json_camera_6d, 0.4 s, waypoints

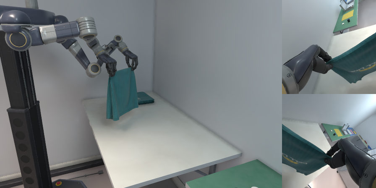R -185 -126 1285, 9 96 27, 86 6 -51, 3, tips 16 32 124, 20 50 126, 5 51 125, -13 48 122, -28 88 110. L -65 -185 1465, 9 96 26, -86 -6 52, 3, tips 13 -33 125, 23 -51 126, 4 -52 126, -13 -47 122, -28 -49 109. Base. Camera 1524, 1 -95 -32
{"right": {"position": [-0.185, -0.126, 1.285], "rotation": [0.506, -0.273, 0.818, 0.858, 0.064, -0.509], "gripper": 0.003, "thumb": [0.016, 0.032, 0.124], "index": [0.020, 0.050, 0.126], "middle": [0.005, 0.051, 0.125], "ring": [-0.013, 0.048, 0.122], "little": [-0.028, 0.088, 0.110]}, "left": {"position": [-0.065, -0.185, 1.465], "rotation": [-0.510, 0.268, -0.817, -0.855, -0.056, 0.515], "gripper": 0.003, "thumb": [0.013, -0.033, 0.125], "index": [0.023, -0.051, 0.126], "middle": [0.004, -0.052, 0.126], "ring": [-0.013, -0.047, 0.122], "little": [-0.028, -0.049, 0.109]}, "base": [0.000, 0.000, 0.000]}

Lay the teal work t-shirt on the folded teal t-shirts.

{"right": {"position": [-0.186, -0.126, 1.284], "rotation": [0.505, -0.274, 0.819, 0.859, 0.064, -0.508], "gripper": 0.000, "thumb": [0.019, 0.066, 0.109], "index": [0.019, 0.031, 0.117], "middle": [0.005, 0.042, 0.120], "ring": [-0.012, 0.047, 0.122], "little": [-0.028, 0.089, 0.110]}, "left": {"position": [-0.066, -0.186, 1.464], "rotation": [-0.510, 0.268, -0.817, -0.855, -0.056, 0.515], "gripper": 0.000, "thumb": [0.019, -0.071, 0.107], "index": [0.018, -0.031, 0.116], "middle": [0.005, -0.040, 0.120], "ring": [-0.013, -0.047, 0.121], "little": [-0.028, -0.049, 0.109]}, "base": [0.013, 0.002, 0.062]}
